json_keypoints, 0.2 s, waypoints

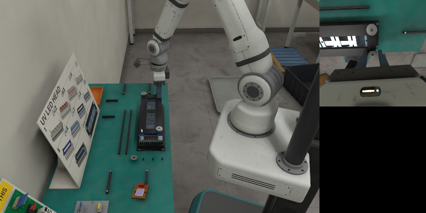R 457 -124 898, -1 0 -100, 42 -91 0, 32. Base. Camera 86 811 1600, 29 -74 -61, -93 -36 -1
{"arm": {"points": [457.5, -123.8, 1018.4, 445.9, -100.6, 898.4, 467.7, -147.7, 898.4]}, "base": [0.0, 0.0, 0.000]}

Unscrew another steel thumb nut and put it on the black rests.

{"arm": {"points": [457.1, -124.7, 1018.5, 449.9, -117.0, 898.5, 463.6, -131.5, 898.4]}}
